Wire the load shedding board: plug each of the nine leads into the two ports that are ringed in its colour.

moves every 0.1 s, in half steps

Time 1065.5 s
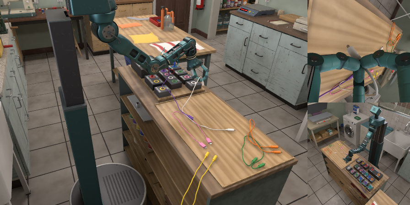C532 R574677585547569445519431430002t500493634i510506636m492504637e498646569

R472486601468450500500
R472488601469450503500
R473492597473448509500
R475500587478448513500
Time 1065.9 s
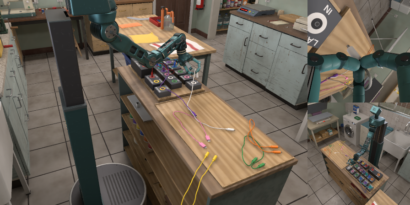C532 R569675606565560453544420459002t500493634i510506636m492504637e493643582

R484516554485458518500
R494528521489470517500
R501522503496486511500
hold
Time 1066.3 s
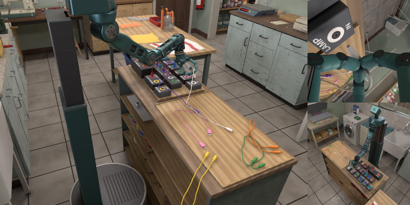C532 R568679612567563461558423474002t500493634i510506636m492504637e492641584

hold
R500498500500500500500
hold
R499502502501500503500
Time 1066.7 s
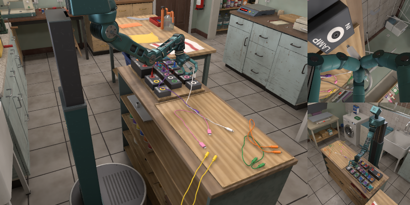C532 R567679612567564461558423474002t500493634i510506636m492504637e492641584

R496518509506500513500
R494532515512500524500
R497526507510500519500
R501514498t500506496i487492489m514492488
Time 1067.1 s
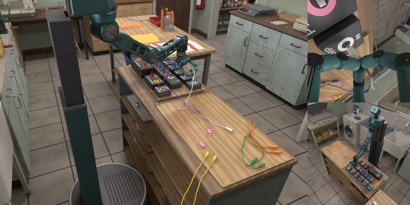C532 R567685614559573466567432470002t500493634i510506636m492504637e496637585

R503508493t500505497i488493490m514492489
R504508491
R504508491
R504508491
